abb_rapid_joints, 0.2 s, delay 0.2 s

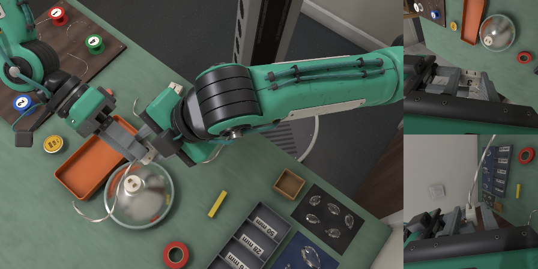R joints 2 116 -37 121 25 25 -39, 477 -420 1208, 59 63 -51, -29 -43 -86, 37. L joints 70 -23 -69 66 73 -73 37, 469 -392 1208, -12 -57 -81, 65 57 -50, 37. Torso joints 837. Camera 710 -331 1776, -40 4 -92, 15 99 -2
T_ROB_R: MoveAbsJ [1.8,116.0,-37.0,120.7,25.3,25.5,-38.6], vmax, fine, tool0;
T_ROB_R: g_MoveTo 37.4;
T_ROB_L: MoveAbsJ [70.4,-22.5,-69.2,65.9,73.4,-73.3,37.2], vmax, fine, tool0;
T_ROB_L: g_MoveTo 37.2;
Set_torso [837.0];

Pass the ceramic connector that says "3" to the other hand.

T_ROB_R: MoveAbsJ [1.8,116.1,-36.9,120.8,25.3,25.5,-38.5], vmax, fine, tool0;
T_ROB_R: g_MoveTo 0.4;
T_ROB_L: g_MoveTo 0.0;
